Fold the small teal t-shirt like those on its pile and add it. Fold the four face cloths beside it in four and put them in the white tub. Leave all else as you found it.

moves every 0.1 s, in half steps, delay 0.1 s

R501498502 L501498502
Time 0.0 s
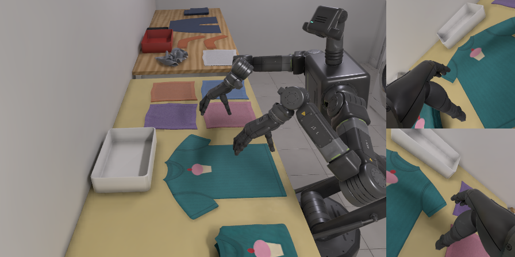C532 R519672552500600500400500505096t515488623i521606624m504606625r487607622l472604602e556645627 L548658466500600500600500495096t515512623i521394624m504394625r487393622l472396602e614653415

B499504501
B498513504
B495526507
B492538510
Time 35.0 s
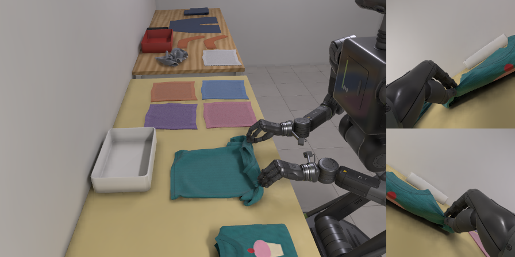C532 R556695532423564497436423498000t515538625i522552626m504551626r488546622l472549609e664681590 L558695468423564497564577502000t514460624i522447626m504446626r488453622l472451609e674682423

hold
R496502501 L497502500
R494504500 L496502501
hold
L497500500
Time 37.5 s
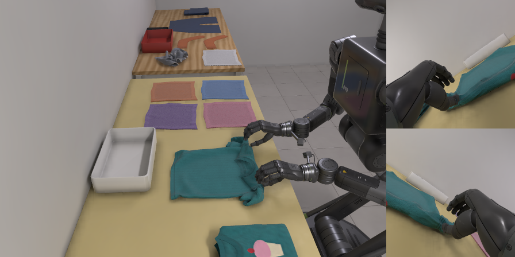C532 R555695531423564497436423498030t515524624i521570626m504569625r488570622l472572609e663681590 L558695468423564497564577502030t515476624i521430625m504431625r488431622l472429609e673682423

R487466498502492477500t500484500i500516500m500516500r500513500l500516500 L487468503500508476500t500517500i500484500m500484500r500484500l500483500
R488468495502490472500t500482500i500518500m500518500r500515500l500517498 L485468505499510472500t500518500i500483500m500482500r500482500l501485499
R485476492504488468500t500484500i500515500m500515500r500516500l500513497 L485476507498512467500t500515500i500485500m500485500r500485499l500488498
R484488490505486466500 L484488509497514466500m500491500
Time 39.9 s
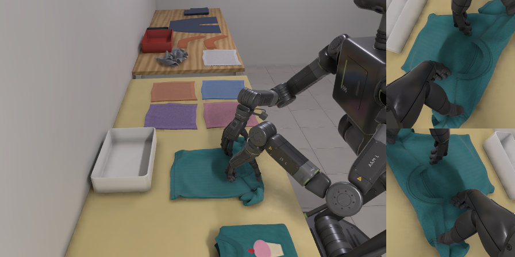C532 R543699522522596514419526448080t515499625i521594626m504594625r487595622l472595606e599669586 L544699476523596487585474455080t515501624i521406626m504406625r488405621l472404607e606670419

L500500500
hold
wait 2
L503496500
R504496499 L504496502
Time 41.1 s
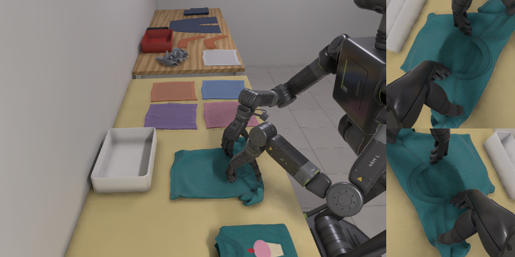C532 R543699522522597514418526448080t515499625i521594626m504594625r487595622l472595606e599669586 L545699476523596487585473455080t515501624i521406626m504406625r488405621l472404607e607670419

R514500501 L516498500501500502500
R520500502 L523500499
R523498502 L524498500
R527500501 L527498501
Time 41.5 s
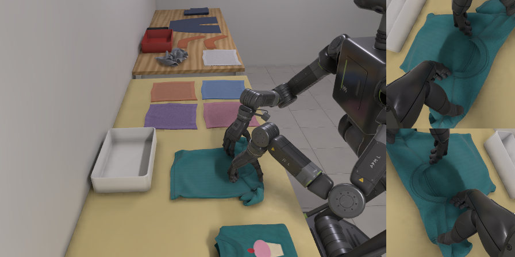C532 R545699522522597514418526448080t515499625i521594626m504594625r487595622l472595606e601670587 L547699477523597488585474455080t515501624i521406626m504406625r488405621l472404607e608671418

R530500501 L528498499
R530498501 L528500499
R528498502e512500514 L530498501
R528498502 L530498501
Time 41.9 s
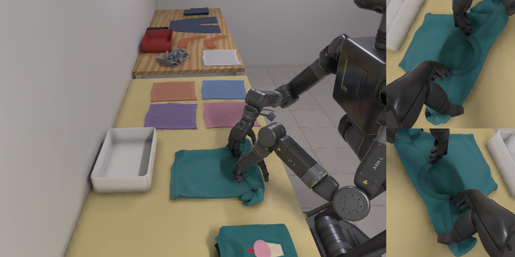C532 R550699523522597514418526448080t515499625i521594626m504594625r487595622l472595606e604671588 L552699477523597488586474455080t515501624i521406626m504406625r488405621l472404607e611672416

R527498501 L528498502
R526498499 L525498502
R524498500 L523498502
R520498502 L518498500
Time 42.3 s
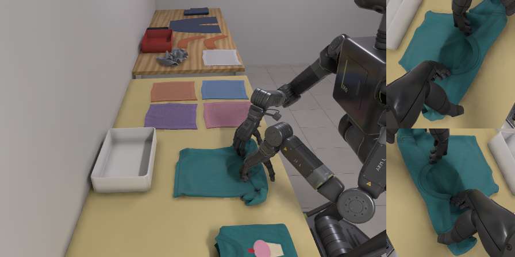C532 R555699523522597514418526448080t515499625i521594626m504594625r487595622l472595606e606671591 L557699477523597488586474455080t515501624i521405626m504406625r488405621l472404607e614673415

R514498501 L513498500
R507498499 L507498499
hold
hold
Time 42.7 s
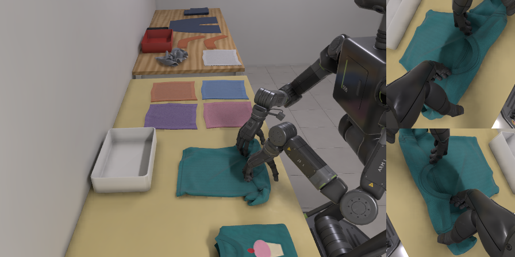C532 R559699523522597514418526448080t515499625i521594626m504594625r487595622l472595606e608672591 L560699477523597488586474455080t515501624i521405625m504406625r488405621l472404607e616673415

hold
hold
L489484499503502503500t500497500i500502500m500503500r500504500
L476470497506506508500t500495500i500508500m500505500r500506500l500505502
L459464495508510512500t500495500i500510500m500505500r500506500l500508502
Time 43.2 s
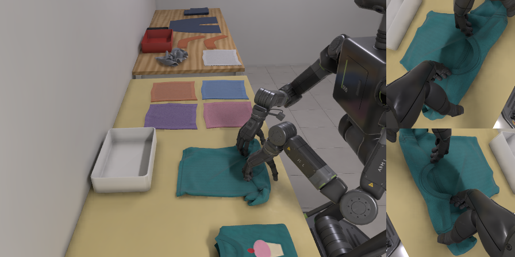C532 R559699523522597514418526448080t515499625i521594626m504594625r487595622l472595606e607672591 L559698477521597489585476454078t515500624i521406625m504407625r488407621l472404607e616673414

L449468499508514512500t500495500i500504500m500505500r500506500l500508502
L440480509508518512500t500495500i500504500m500505500
L433490520509524511500t500495500i500502500
L427498531509528511500t500491500i500506500m500502500
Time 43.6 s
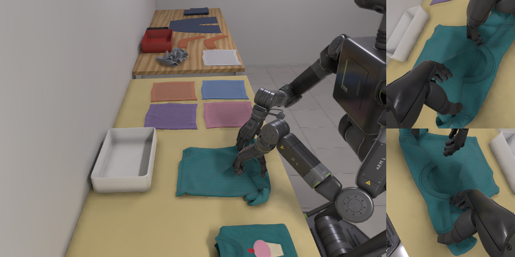C532 R559699523522597514418526448080t515499625i521594626m504594625r487595622l472595606e607672591 L550693477514599492582484446066t515494624i521414626m504413625r488414621l472413609e611670414

L425498538509528511500t500498500i500501500m500501500
L427498544509528511500
L431498549509528511500
L438500548509526511500
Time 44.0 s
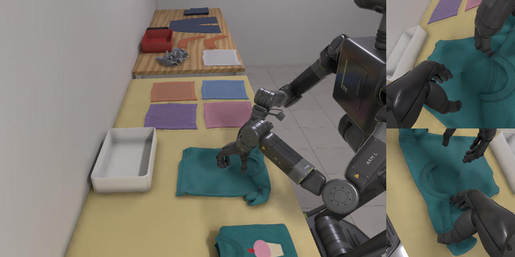C532 R559699523522597514418526448080t515499625i521594626m504594625r487595622l472595606e607672591 L534693484506600496571493430058t515489624i521417626m504415625r488414621l472413609e602667419

L448504544508524509500
L462518538504520505500
L470532533501516502500
L480538525501510502500
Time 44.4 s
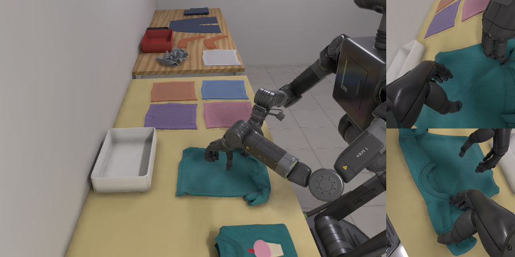C532 R558699523522597514418526448080t515499625i521594626m504594625r487595622l472595606e607672591 L522695494501600500557499418059t515490624i521416626m504415625r488414621l472413609e595664427

L487530519501508502500
L495518510
hold
hold
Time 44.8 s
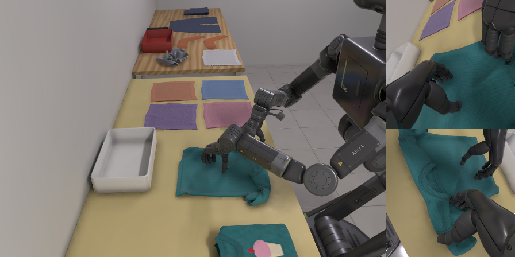C532 R558699523522597514418526448080t515499625i521594626m504594625r487595622l472595606e607672591 L519701498501600500553500415060t515490624i521416626m504415625r488414621l472413609e593663432

hold
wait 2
L503502500
L503508500
L503508500
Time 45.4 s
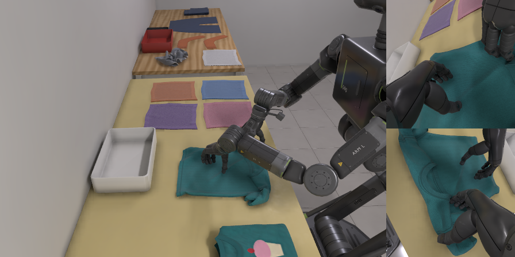C532 R558699523522597514418526448080t515499625i521594626m504594625r487595622l472595606e607672591 L519702498501600500553500415060t515490624i521416626m504415625r488414621l472413609e593663432

L502504499
L502502499
hold
hold
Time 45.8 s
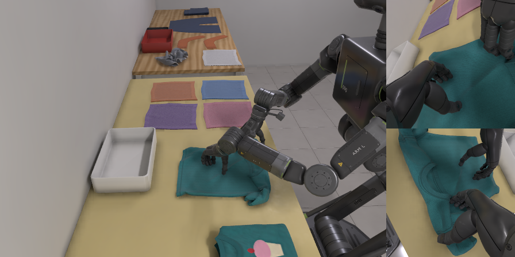C532 R558699523522597514418526448080t515499625i521594626m504594625r487595622l472595606e607672591 L520703498501600500553500415059t515490624i521416626m504415625r488414621l472413609e593664433

hold
R509498498 L503500500i500499500
R516498497
R525498495500498497500
R529498494 L502502499m500501501
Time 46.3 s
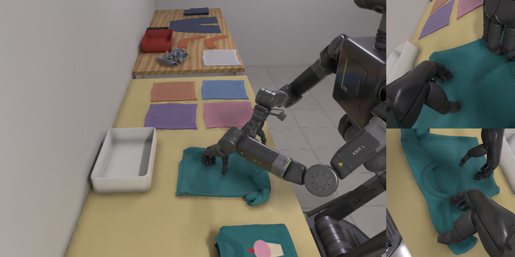C532 R560699523522597514418526448080t515499625i521595626m504594625r487595622l472595606e608672591 L520703498500600500553500415060t515490624i521416625m504415625r488414621l472413609e593664433

R532496491502498496500 Li501499500
R532496491503498497500
R533496490503496497500
R533496490502496499500 L502502499
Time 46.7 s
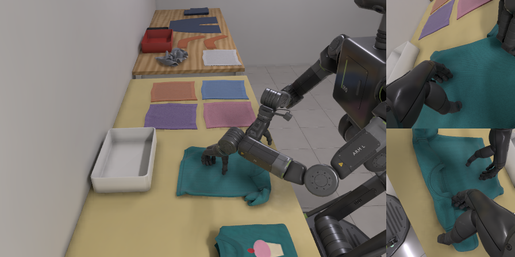C532 R566699521524596516420528447080t515499625i521595626m504594625r487595622l472595606e609673591 L520703498500600501553501415060t515491624i521416626m504416626r488414621l472413609e593664433

R532494488502494496500
R529494488502494496500
R530494485502494496500
R530494485502494496500 Li499500500
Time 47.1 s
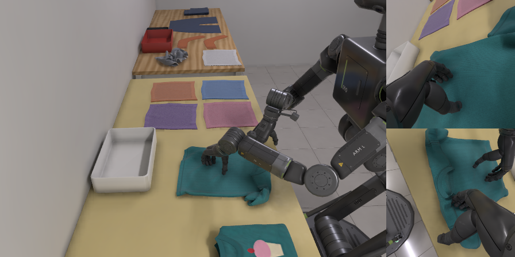C532 R573698519525595518423531445080t515499625i521595626m504594625r487595622l472595606e610674590 L520703498500600501553501415060t515491624i522416626m504416626r488414621l472413609e594664433

R528492487503494497500 Lt499500500
R524492488503496497500
R518494490503498497500
R513496491500498497500 Lm500500499
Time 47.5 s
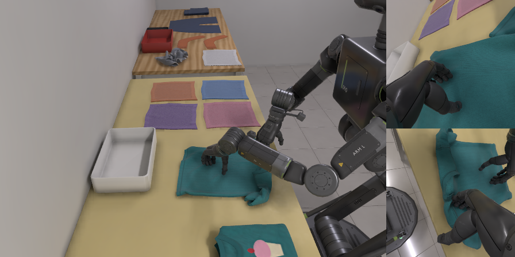C532 R578697517526594520425533443080t515499625i521594626m504594625r487595622l472595606e610675588 L520703498500600501553501415060t515491624i521416625m504416626r488414621l472413609e594664433

Li500499499
hold
hold
hold
R505498493500498500500 Li500500501m499500501
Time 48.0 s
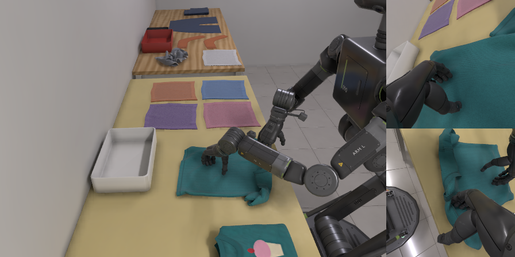C532 R579697516527594520426534442080t515499625i521594626m504594625r487595622l472595606e610675587 L520703498500600500553500415060t515491624i521415625m504416625r488414621l472413609e593664433

R511496488501496502500 Lt501500500
R517494483503494500500 Li500501501
R518494482502494499500
R522494479500492500500
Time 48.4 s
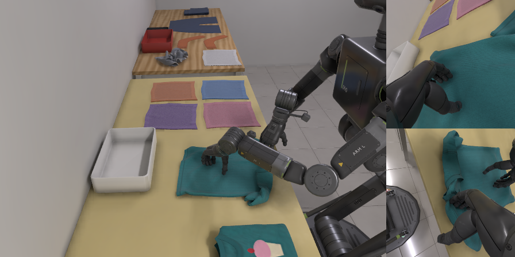C532 R581696514526594522427534441080t515499625i521594626m504594625r487595622l472595606e609675585 L520703498500600501553500415060t515491624i521416625m503416625r488414621l472413609e593664433

R523496481500492500500 Lm500500501
R524496482500492500500 Li501500500
R525498484500494500500
R527498482500494500500 Lm501500500
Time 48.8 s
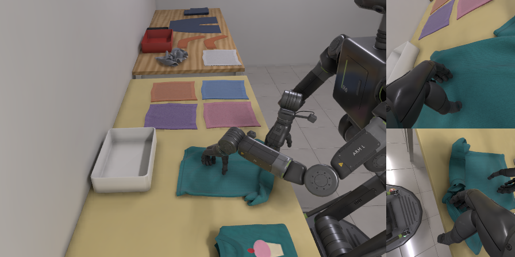C532 R585696510525594523431534437080t515499625i521594626m504594625r487595622l472595606e609676582 L520703498500600501553501415060t515491624i521416626m504416626r488414621l472413609e593664433

R528498484500492500500
R526498488500492500500 Lm500499500
R523500490500494500500
R520500493500496500500
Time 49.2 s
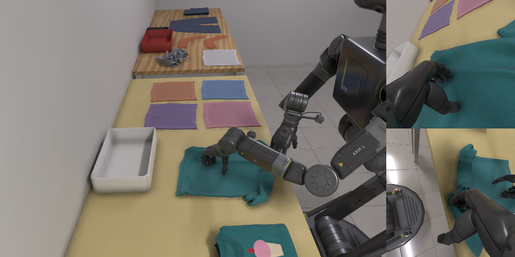C532 R590696507524594524433534434080t515499625i521594626m504594625r487595622l472595606e610677580 L519703498500600501553501415060t515491624i522416626m504416625r488414621l472413609e593664433

R515498495
R509498498500498500500 Lt500501500i499500499
hold
hold
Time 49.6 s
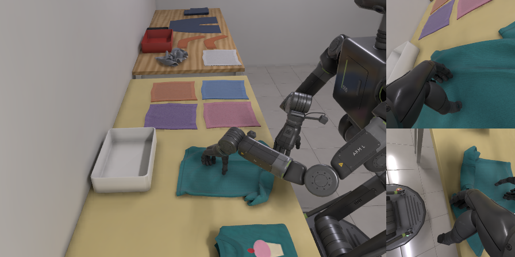C532 R593696506524594525435534432080t515499625i521594626m504594625r487595622l472595606e610678579 L520703498500600501553501415060t515491624i521416625m504415625r488414621l472413609e593664433

hold
Lt499500501i500500501
hold
R497500500
Lt500501500i500501500r500502500l500502500
Lt500493499i500505499m500502499r500507500l500506500
Lt501482498i500510499m500505499
Lt502472495i500514499m500508499
